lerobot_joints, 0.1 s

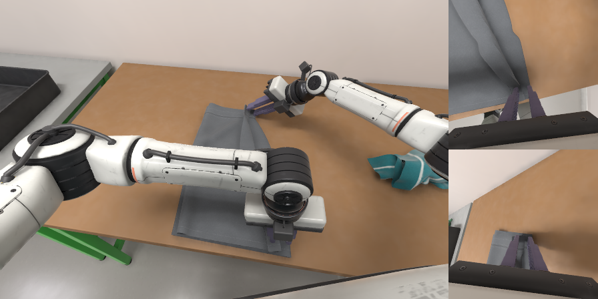R joints 61 38 -69 63 91 -41 36, 692 -201 833, 52 48 -71, -23 -72 -65, 23. L joints 72 -8 -95 97 73 -80 88, 261 -158 831, -6 -17 -98, -30 -94 18, 23. Torso joints 362. Base. Head -9 52. Camera 145 -11 1324, 61 -9 -78, -15 -99 0
{"right_j1.pos": 60.8, "right_j2.pos": 38.0, "right_j3.pos": -69.1, "right_j4.pos": 62.7, "right_j5.pos": 91.1, "right_j6.pos": -40.6, "right_j7.pos": 36.3, "right_grip.pos": 18, "left_j1.pos": 72.1, "left_j2.pos": -7.9, "left_j3.pos": -94.8, "left_j4.pos": 97.2, "left_j5.pos": 72.6, "left_j6.pos": -79.8, "left_j7.pos": 87.8, "left_grip.pos": 18, "t1.pos": 361.8, "forward.pos": 0.0, "left.pos": 0.0, "turn_left.pos": 0.0, "pan.pos": -8.6, "tilt.pos": 51.7}

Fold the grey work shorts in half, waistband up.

{"right_j1.pos": 60.7, "right_j2.pos": 39.5, "right_j3.pos": -68.7, "right_j4.pos": 63.5, "right_j5.pos": 91.4, "right_j6.pos": -41.7, "right_j7.pos": 35.3, "right_grip.pos": 18, "left_j1.pos": 71.1, "left_j2.pos": -8.5, "left_j3.pos": -94.3, "left_j4.pos": 96.4, "left_j5.pos": 72.1, "left_j6.pos": -78.4, "left_j7.pos": 87.7, "left_grip.pos": 18, "t1.pos": 361.8, "forward.pos": 0.0, "left.pos": 0.0, "turn_left.pos": 0.0, "pan.pos": -8.7, "tilt.pos": 51.7}
